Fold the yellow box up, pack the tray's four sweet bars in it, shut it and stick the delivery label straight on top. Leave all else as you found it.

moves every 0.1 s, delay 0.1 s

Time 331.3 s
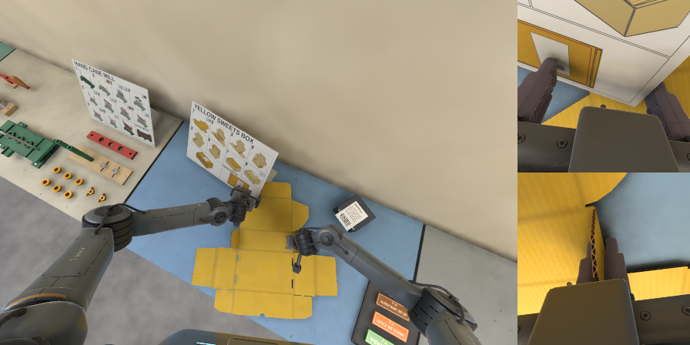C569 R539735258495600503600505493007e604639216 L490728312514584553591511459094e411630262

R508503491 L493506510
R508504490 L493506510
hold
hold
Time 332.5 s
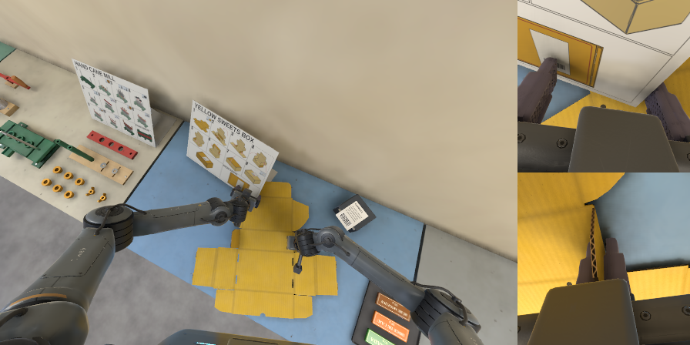C569 R539734258494600504600506494007e605638215 L489728312513584553591511460094e411630262

hold
hold
R508504491
hold
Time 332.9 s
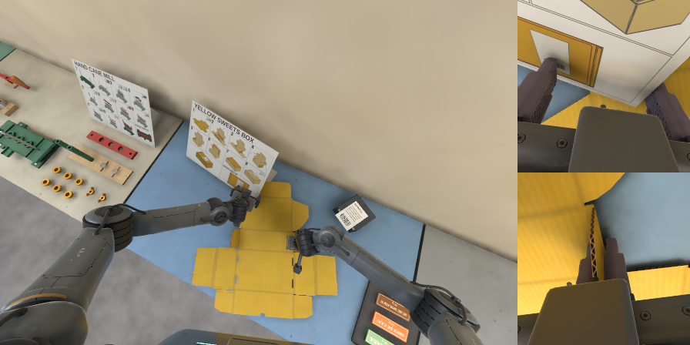C569 R539735258494600503600506494007e604638215 L489728312513584553591511460094e411630262

hold
hold
hold
hold
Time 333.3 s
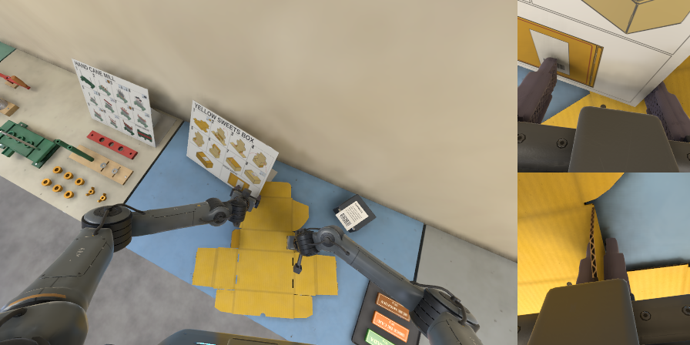C569 R539735258495600503600506494007e604638216 L489728312514584553591510459094e411630262

hold
hold
hold
R501499501501500500500 L500500501500500500500
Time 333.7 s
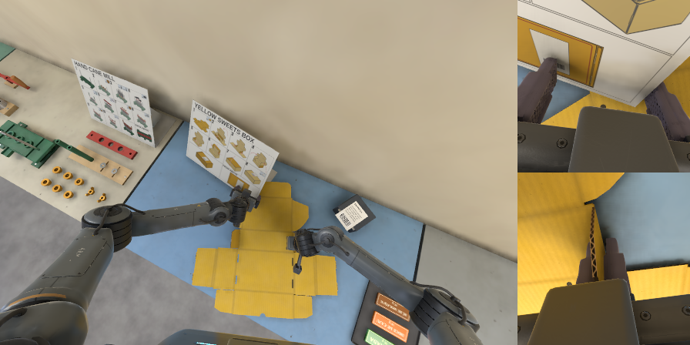C569 R539735258494600503600506494007e604638215 L489728312514584553591511459094e411630262

hold
R501500500500501500500
hold
hold
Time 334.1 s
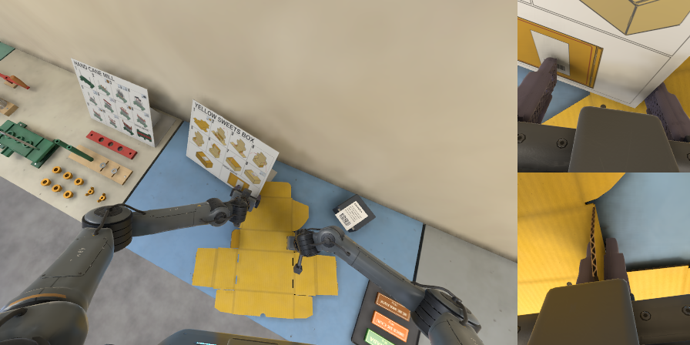C569 R539734258494600503600506494007e605638215 L489728312513584553591511460094e411630262

hold
hold
hold
hold
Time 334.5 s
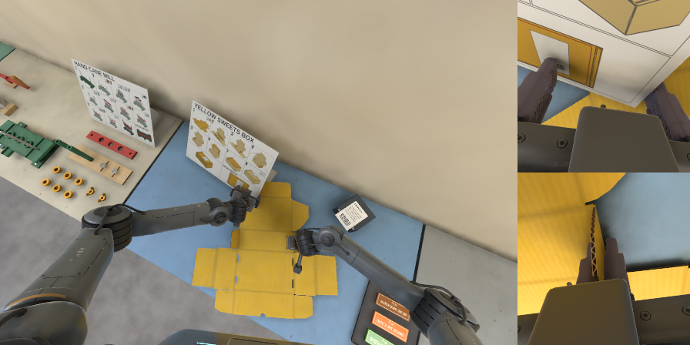C569 R539734258494600503600506494007e604638216 L489728312513584553591511460094e411630262

hold
hold
hold
hold
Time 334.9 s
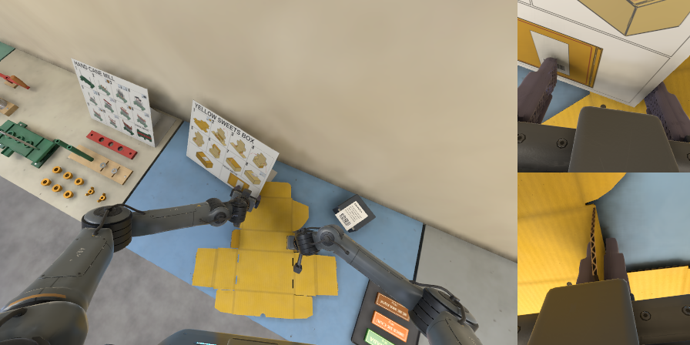C569 R539734258494600503600506494007e604638216 L489728312514584553591511459094e410630262

hold
hold
hold
hold
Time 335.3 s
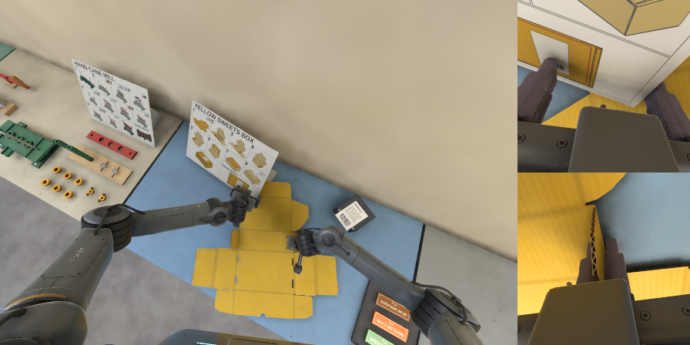C569 R539734258494600502600506494007e605638215 L490727312514584553591510460094e410630262

L500502502
hold
hold
hold
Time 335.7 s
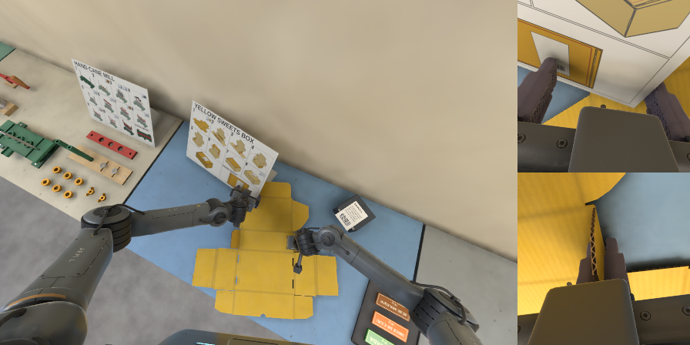C569 R539734258494600503600506494007e604638216 L489727312513583553591511460094e410630262

hold
hold
hold
hold
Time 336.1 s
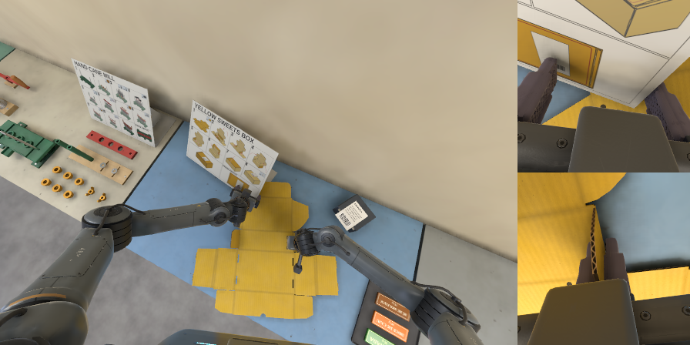C569 R539734258494600503600506494007e605638216 L489728312513584553591511460094e411630262

hold
hold
hold
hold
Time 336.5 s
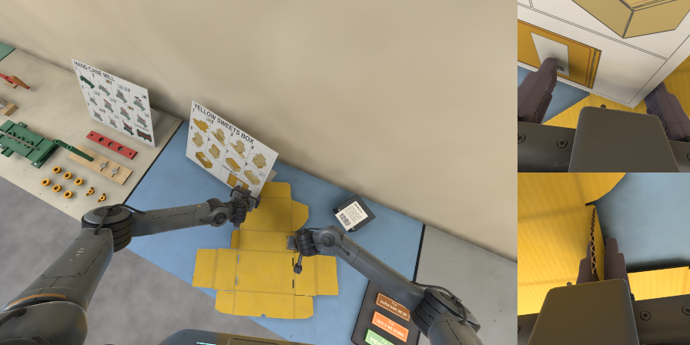C569 R539734258494600503600506494007e604638216 L489727312513583554591511460094e410630262

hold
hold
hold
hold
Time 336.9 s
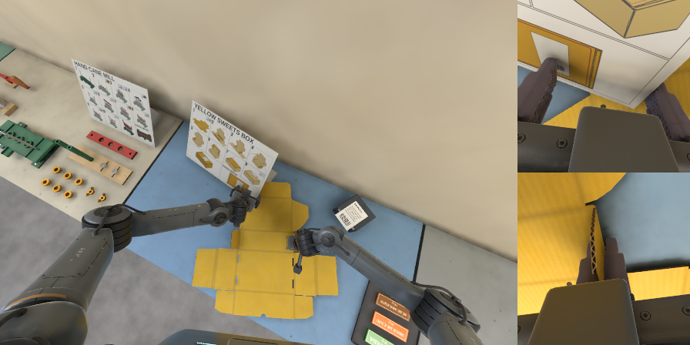C569 R539734258494600503600506494007e604638215 L489727312513584553591511460094e411630262

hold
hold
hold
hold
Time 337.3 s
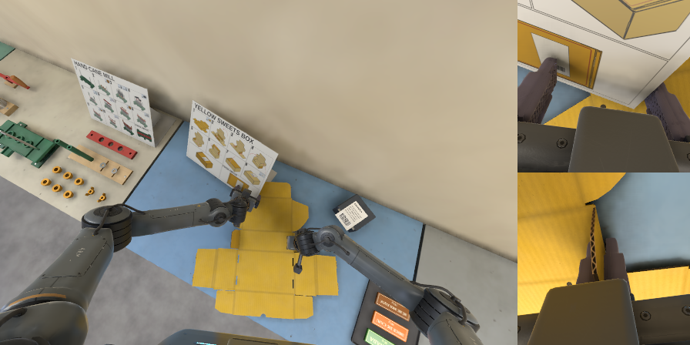C569 R539734258494600503600506495007e604638216 L489727312513583554591511460094e410630262

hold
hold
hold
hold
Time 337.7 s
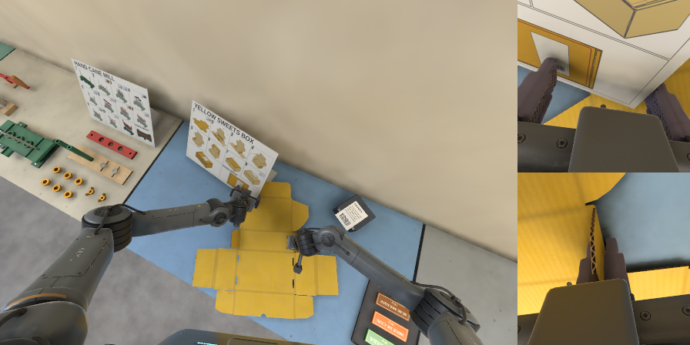C569 R539734258494600503600506494007e604638216 L489727312513583554591511460094e411630262

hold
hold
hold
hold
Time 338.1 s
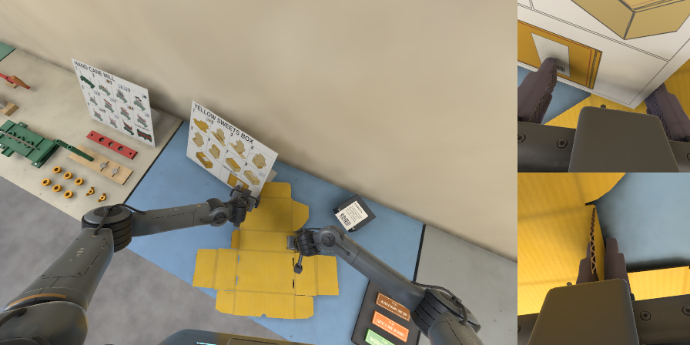C569 R539734258494600503600506495007e605638216 L489727312513583554591512460094e411630262

R501499501500500500500 L501501501500500499500
R501500501
hold
L500500500499501500500
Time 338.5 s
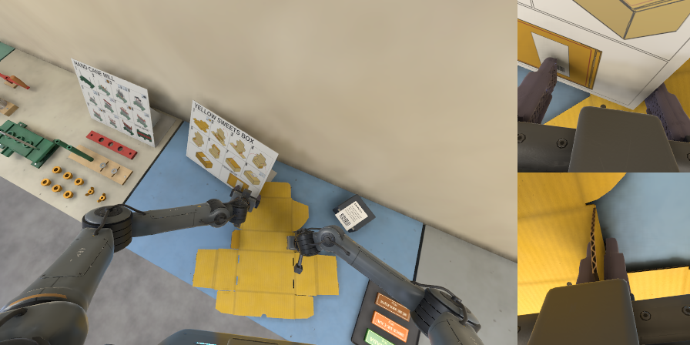C569 R539734258494600504600506495006e605638216 L489727312512583554591512461094e411630262

L500500501
hold
hold
hold
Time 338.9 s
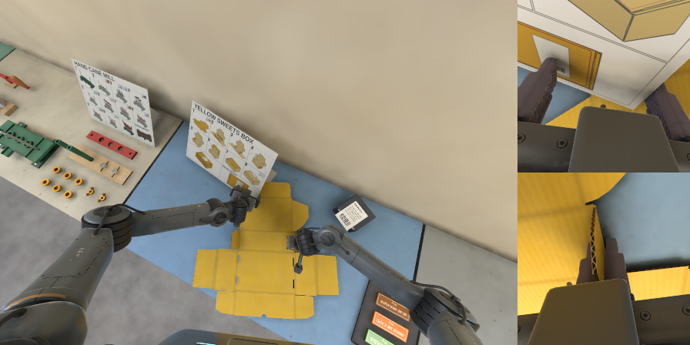C569 R539734258495600502600505495007e604638216 L489727312513583554591512461094e410630262

hold
hold
hold
L502501499
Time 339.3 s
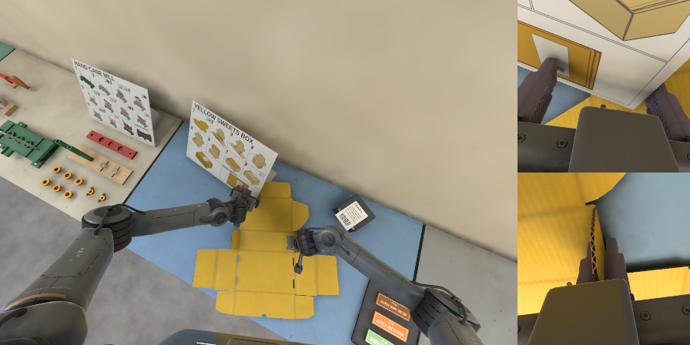C569 R539734258494600503600506495006e605638216 L489727312513583554591511460094e411630262

L503501498
R500501501 L501499496
R500502500 L498499495
L496499497
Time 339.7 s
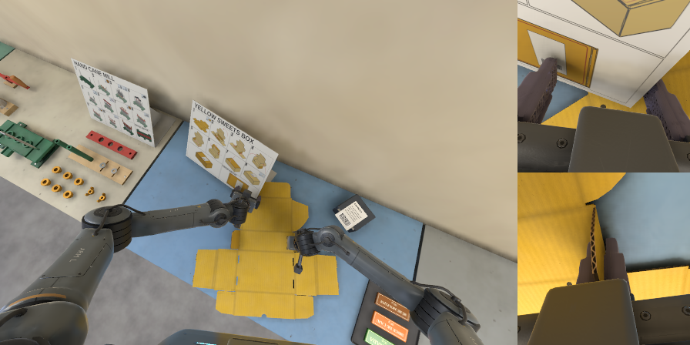C569 R539734258495600503600506496006e604638216 L489727311513584554591511460094e410630261

R500501501
L498500501
L497500502
hold
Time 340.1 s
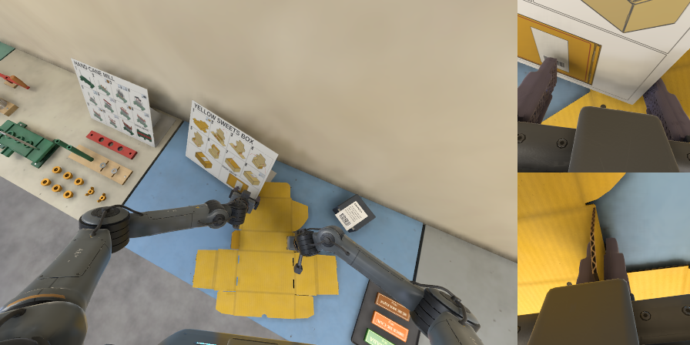C569 R539735258494600503600506496006e604638216 L488727310513584553591511460094e409630261

hold
L500500501
hold
hold
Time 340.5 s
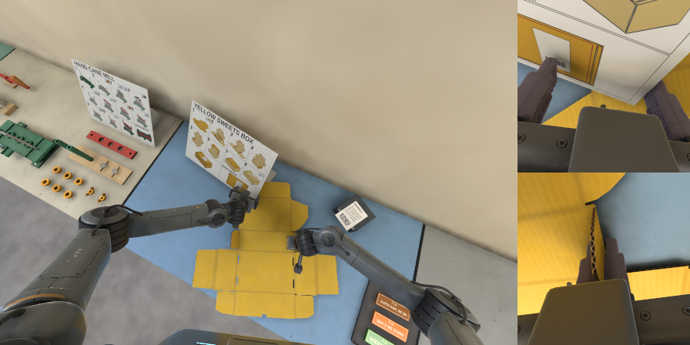C569 R539735258494600503600506496006e605638216 L488727311513584553591511460094e409630261

hold
R501501499 L499500500
R502501498 L498499501
R502502498 L498500502
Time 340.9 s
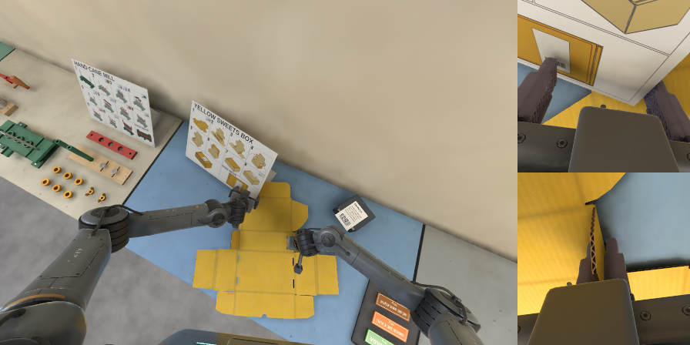C569 R539734258494600503600506496007e605638216 L488727311513584553591511460094e409630261

R503502497 L497501503
R503500498
R504501496 L496502504
R505503496 L496502503
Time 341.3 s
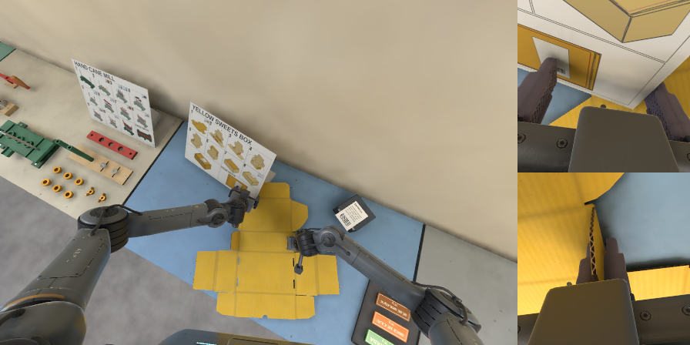C569 R539734258494600503600507496007e605638215 L488727311514583553591511460094e409630261

R505503495 L494502503
R506503495 L493503504
R507503494 L493504505
R508504493 L493503506
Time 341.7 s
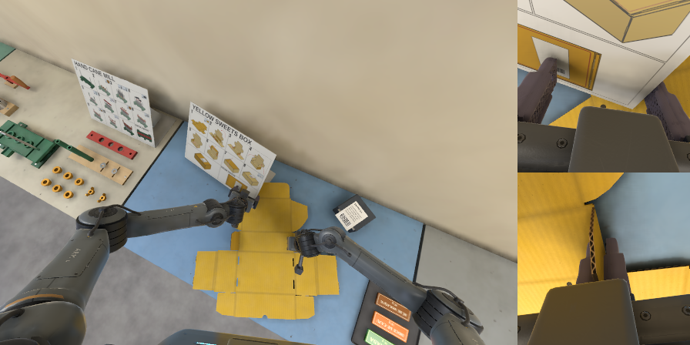C569 R539734258492600504600508496007e605638215 L488726311515583553591510459094e408629261

R507504492
hold
hold
R508504493
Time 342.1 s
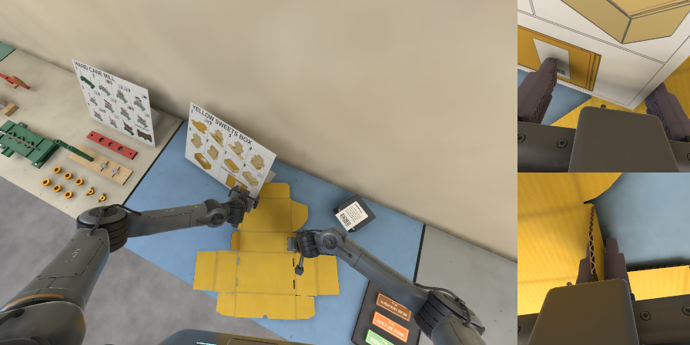C569 R539734257492600504600508496008e606637215 L488726311514583554591511460094e408629261

R500499500500500500500 L500501500500500500500
hold
L501501500
hold
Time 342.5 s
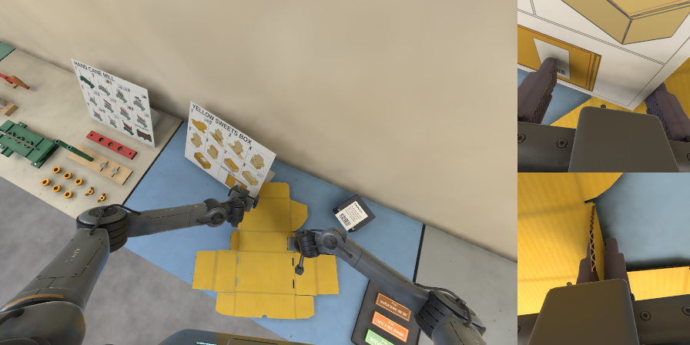C569 R538734258491600504600509497007e606637215 L488726312514583554591511460094e408629261

hold
hold
hold
hold
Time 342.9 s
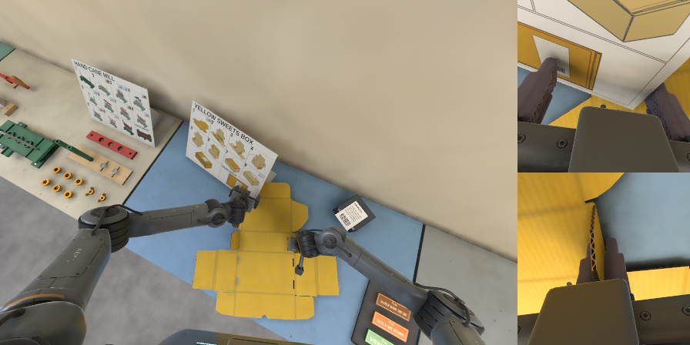C569 R539734257492600504600508497006e606638215 L488726311513583554591511460094e409630261

hold
L500499500
hold
hold
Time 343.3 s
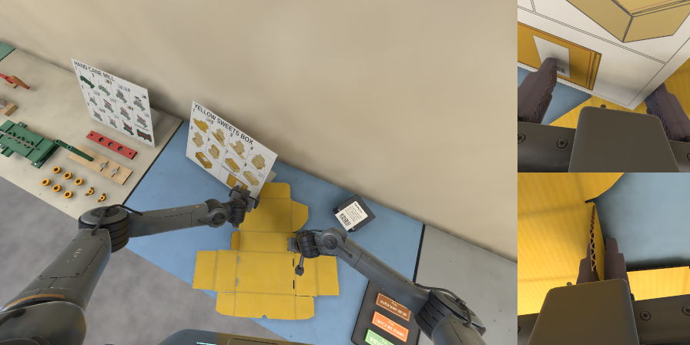C569 R539734257492600504600508497006e606637214 L488726311513583554591511460094e409630261

hold
hold
L500501500
hold
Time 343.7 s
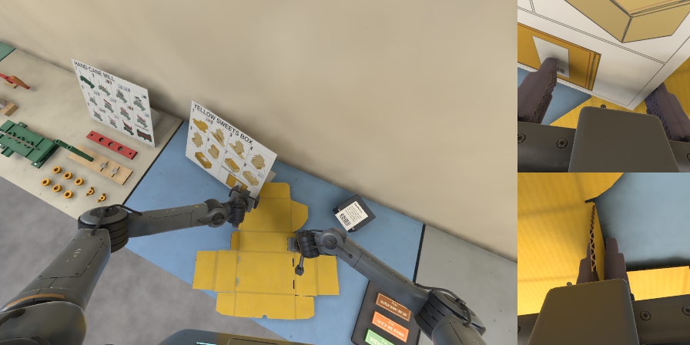C569 R539734257492600504600508497006e606637215 L488726311513583554591511460094e409630261

hold
L502499497
R500501501 L503495493
L503485488
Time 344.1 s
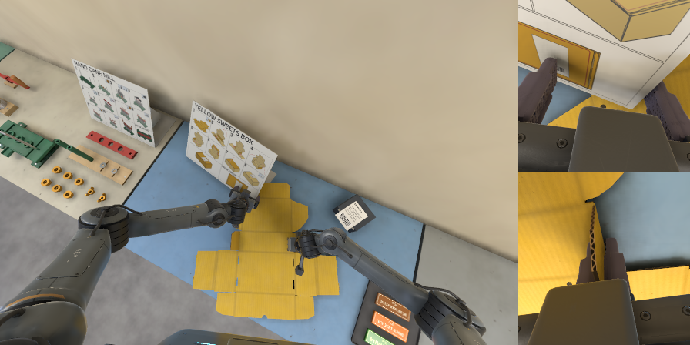C569 R539734257492600504600508497006e606637214 L489726310513583554591511460094e409630261

L502473489500501499500
L505465501499502499500
L510463513e495493505
L514462519499502500500e502495507
